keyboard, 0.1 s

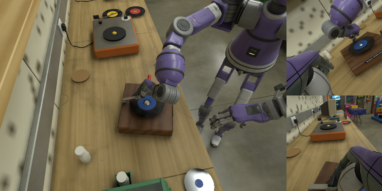R -44 682 533, -61 79 5, 8 0 100, 10, tips 15 29 124, 16 64 125, 6 45 63, -10 43 56. L 294 602 330, -21 98 2, 97 21 -8, 96, tips 15 12 123, 21 -106 124, 4 -106 125, -13 -107 122. Camera 830, -2 79 61, 100 3 0

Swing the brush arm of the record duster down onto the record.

R> d2 f7 l1 x10
